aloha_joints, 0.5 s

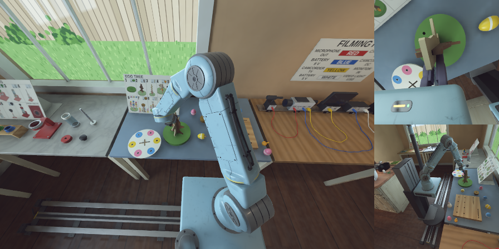R joints -28 39 20 114 -87 46 -67, 495 283 176, 47 -17 -87, -33 -94 0, 5. Torso joints 576. Base. Head 2 53. Camera 14 187 775, 61 2 -80, 4 -100 0
[-0.486, 0.679, 0.343, 1.983, -1.515, 0.809, -1.162, 0.07, 0.576, 0.000, 0.000, 0.000, 0.035, 0.920]

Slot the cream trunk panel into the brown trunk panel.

[-0.497, 0.704, 0.330, 1.984, -1.547, 0.797, -1.118, 0.01, 0.576, 0.000, 0.000, 0.000, 0.034, 0.920]
